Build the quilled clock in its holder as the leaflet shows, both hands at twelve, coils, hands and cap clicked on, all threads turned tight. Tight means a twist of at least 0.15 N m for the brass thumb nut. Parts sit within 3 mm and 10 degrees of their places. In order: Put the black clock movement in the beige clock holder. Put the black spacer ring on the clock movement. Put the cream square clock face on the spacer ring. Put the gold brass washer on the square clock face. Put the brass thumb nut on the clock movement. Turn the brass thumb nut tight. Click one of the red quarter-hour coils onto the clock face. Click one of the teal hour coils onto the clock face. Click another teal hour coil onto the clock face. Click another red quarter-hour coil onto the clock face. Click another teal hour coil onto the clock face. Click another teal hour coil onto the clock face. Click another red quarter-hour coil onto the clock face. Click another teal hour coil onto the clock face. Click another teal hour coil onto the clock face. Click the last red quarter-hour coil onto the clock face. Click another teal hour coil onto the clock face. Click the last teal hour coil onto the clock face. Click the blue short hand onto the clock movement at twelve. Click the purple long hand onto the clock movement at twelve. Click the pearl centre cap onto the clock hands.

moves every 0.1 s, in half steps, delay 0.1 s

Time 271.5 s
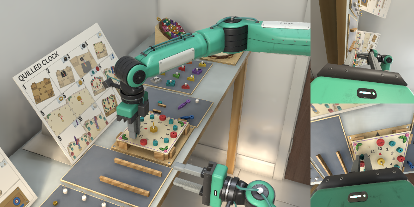C533 R478681480500600499542501591013e556623533 L506678436409500542500400499044e582701327

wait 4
R503500501
R503504501
R503508501
R503508501
hold
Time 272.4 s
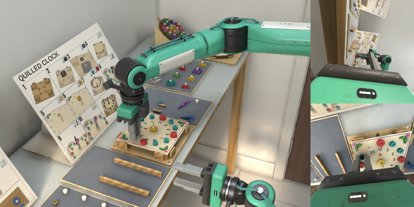C533 R478683480500600499542501591013e556624533 L506678436409500542500400499044e582701327

hold
hold
R503510501
R503520501
R501520502
hold
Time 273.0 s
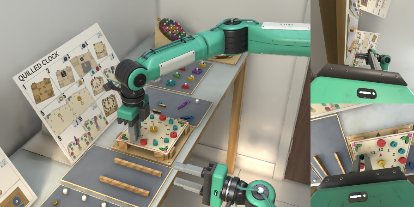C533 R478684480499600499542501591013e556625532 L507678436409500542500400499044e582701327

R501510502
R501498502
R503496501
R503494501
hold
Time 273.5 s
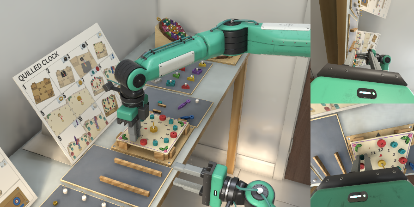C533 R478684480500600499542501591013e556625533 L506678436409500542500400499044e582701327

R501494502
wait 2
R501498502
R503500501
hold
R501498502500500500510
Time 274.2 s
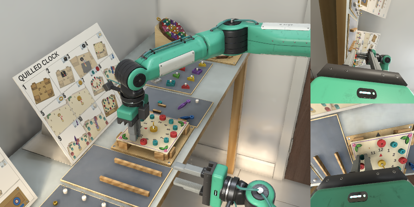C533 R478684480500600499542501591013e556625533 L506678436409500542500400499044e582701327

R501496502500500500506
R503498501
hold
R503494501
R503476501
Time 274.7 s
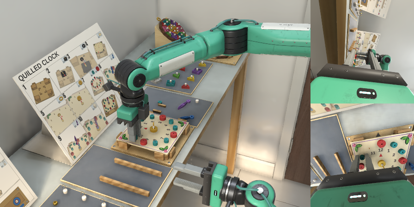C533 R478684480500600499542501591019e556625533 L506678436409500542500400499044e582701327

R504456504
R511448521500508500500e507470519
R519452547500516500503
R527468576500530500500
R536484598500542500500
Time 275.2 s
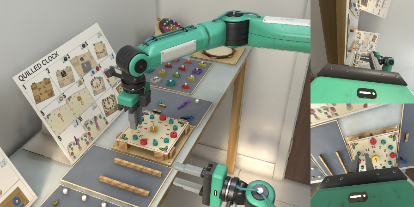C533 R481673487499600500550501586022e560619541 L506678436409500542500400499044e582701327

R538494608500548500500e549496576
R537498607500550500500
R536498605500552500500
R536498605499552498500
R538502608499552498500
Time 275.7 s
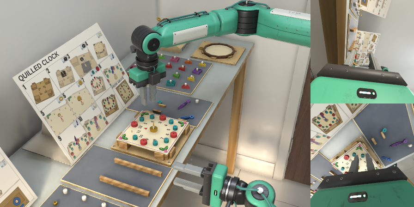C533 R490672517499600500585501553022e575620561 L506678436409500542500400499044e582701327

R536508600500550500500e554504549
R528530580500550500500e539510534
R518550549500548500500e528522520
R509548522500540500500
R503534505500528500500
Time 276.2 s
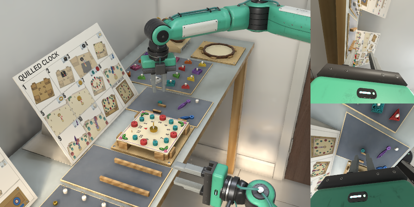C533 R497680538500600499600500508022e586624570 L506678436409500542500400499044e582701327

R502520499502514499500
R502512499503506501500
R502506499
hold
hold
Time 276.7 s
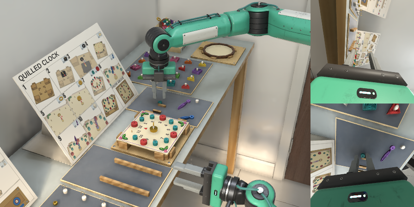C533 R497685538500600500600500498022e586626570 L506678436409500542500400499044e582701327

hold
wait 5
R502504499
R503508501498498501500
R503514501
R503516501500500500500
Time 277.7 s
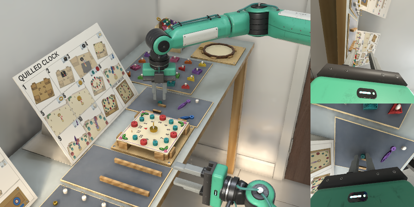C533 R497687538499600499600501499022e586627570 L506678436409500542500400499044e582701327

R502514499
R502510499
R502506499
R502502499
R502500499
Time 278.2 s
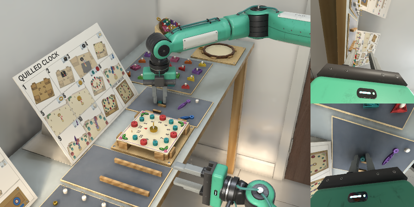C533 R497690538499600500600501499022e586628570 L506678436409500542500400499044e582701327

R502500499500500500478
R502498499
hold
hold
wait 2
R502478499
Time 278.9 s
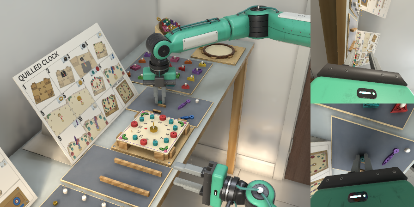C533 R497690538499600500600500499013e586629570 L506678436409500542500400499044e582701327

R501456497
R496436487500494500500
R488426470500486500500e480462487
R471438436500476500500e456464466
R457460405500466500500
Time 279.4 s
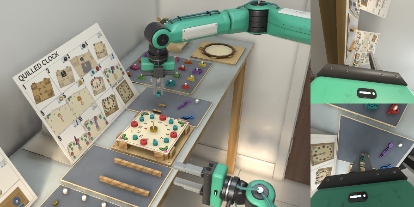C533 R495676534499600499600501506013e581621567 L506678436409500542500400499044e582701327

R449482389500462500500
R448494387500462500500
R448498387500464500500e430494412
R449500389501462502500
R455510404501462502500
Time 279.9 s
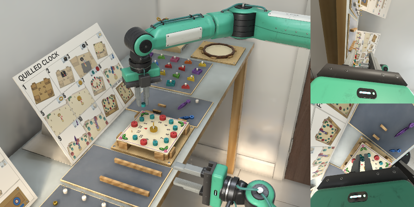C533 R481673503500600499591500541013e562619544 L506678436409500542500400499044e582701327

R464524424498464501500
R482530460498470501500
R496528488501476502500
R503520501501486502500
R503512501
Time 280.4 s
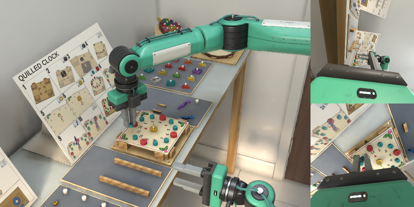C533 R474680489500600499576500565013e557623534 L506678436409500542500400499044e582701327

R503506501
hold
hold
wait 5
R504498503
hold
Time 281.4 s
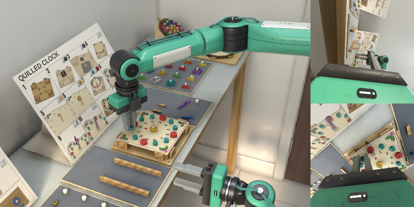C533 R474681489500600499575501566013e557624534 L506678436409500542500400499044e582701327

hold
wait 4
R504500498
R504504498
R503508501
R503508501
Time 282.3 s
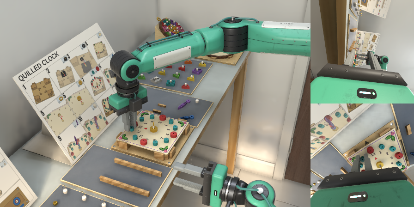C533 R474682489500600499575500566013e557625534 L506678436409500542500400499044e582701327

R503504501
hold
hold
R503510501
R503520501e497504495
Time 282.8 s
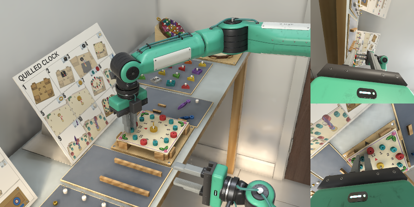C533 R474684489500600499575501566013e557626534 L506678436409500542500400499044e582701327

R503518501e497504495
R503518501
R503508501
R503498501
R503494501
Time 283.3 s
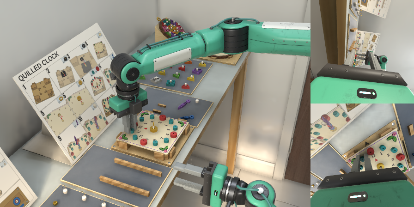C533 R474684489500600499575500566013e557625534 L506678436409500542500400499044e582701327

hold
R503492501
hold
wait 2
R503500501
R503502501
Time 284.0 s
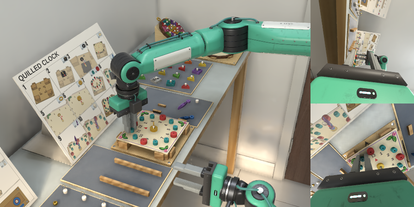C533 R474683489500600499575501566013e557625534 L506678436409500542500400499044e582701327

hold
R502498499500500500510
R502498499500500500506
R503494501
R504476503
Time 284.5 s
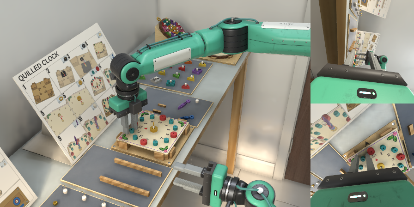C533 R474684489500600499575501566023e557625534 L506678436409500542500400499044e582701327

R509456504500498500500
R529446514500490500500
R555450526500482500503
R584470543500468500500e552486586
R606488552500456500500e567494599
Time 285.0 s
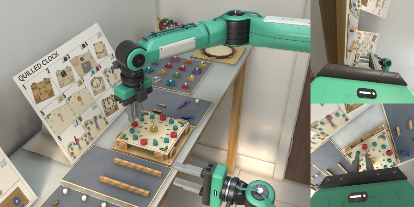C533 R482673493499600499568501573022e564620547 L506678436409500542500400499044e582701327

R615496557500450500500e578498599
R618498558499448498500
R617502556501450497500
R612508554501450497500
R590532542501448497500
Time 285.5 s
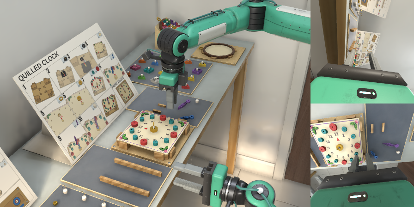C533 R513673509499600500527501596022e588620572 L506678436409500542500400499044e582701327

R562554530499450498500
R532552515499458498500
R511536504502468499500e505510502
R502522499502482499500
R501512497500494500500
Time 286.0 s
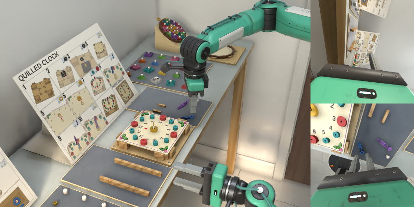C533 R524684514499600500488500599022e595625576 L506678436409500542500400499044e582701327

R502506499
hold
hold
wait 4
R501500497
hold
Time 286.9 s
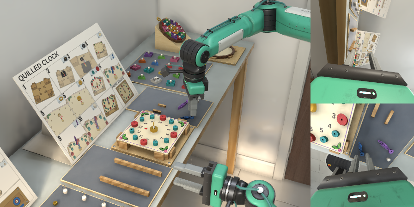C533 R524685514499600499487501599022e595626576 L506678436409500542500400499044e582701327

hold
hold
R499502498500498500500
R497508499
R499514498500498500500
R501518497
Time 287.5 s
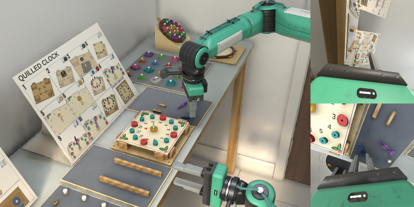C533 R524688514500600499486501599022e594627576 L506678436409500542500400499044e582701327

R502516499
R502512499500500500500
R502508499
hold
hold
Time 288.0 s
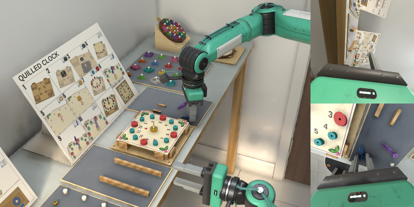C533 R524691514500600499486501599022e594628575 L506678436409500542500400499044e582701327

R501498502500500500478
hold
R502498499
hold
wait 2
R502486499
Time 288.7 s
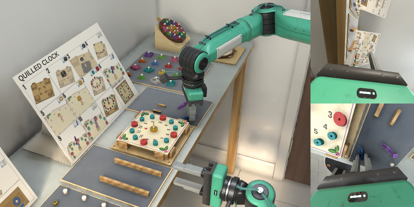C533 R524691514500600499486501599014e594628575 L506678436409500542500400499044e582701327

R502472499
R502462499
R499454498
R493434495500508500500e489468496
R480422483500516500500e477456489
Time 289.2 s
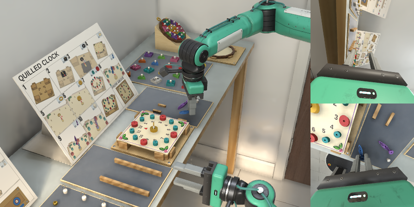C533 R523681514500600499487501599014e593623576 L506678436409500542500400499044e582700327

R452430461500526500500e444462463
R423450440500534500500
R405472426500538500500
R404492425501538502500
R415508433501538502500
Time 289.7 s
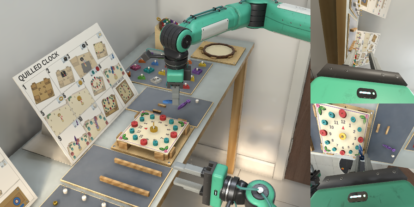C533 R505668499501600499516501599014e573617559 L506678436409500542500400499044e582701327

R429518443501536502500
R460526469499532503500
R489528492499528503500e492512488
R502522504499516503500
R504514503
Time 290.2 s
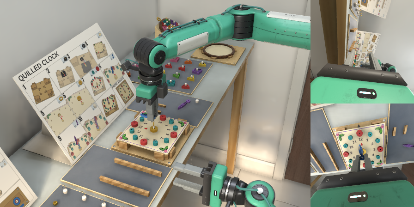C533 R492674490500600499545501589014e565620549 L506678436409500542500400499044e582701327

R503508501
hold
hold
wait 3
R503502501500502500500
R503504501500504500500
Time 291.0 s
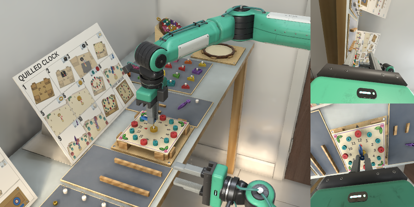C533 R492675490500600499546501589014e565621549 L506678436409500542500400499044e582701327

R503510501
R503514501
R503516501
R503512501
R503510501
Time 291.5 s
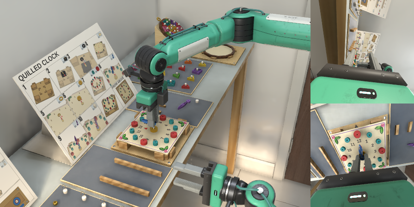C533 R492679490500600499547501588014e565623549 L506678436409500542500400499044e582701327

R503508501
R503504501
hold
hold
R502510499
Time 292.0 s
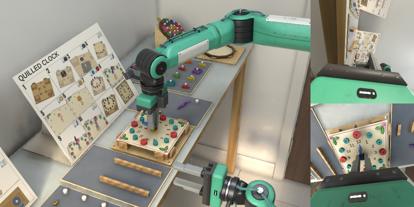C533 R492681490500600499547501588014e565624549 L506678436409500542500400499044e582701327

R502518499
R503516501
hold
R503506501
R503496501
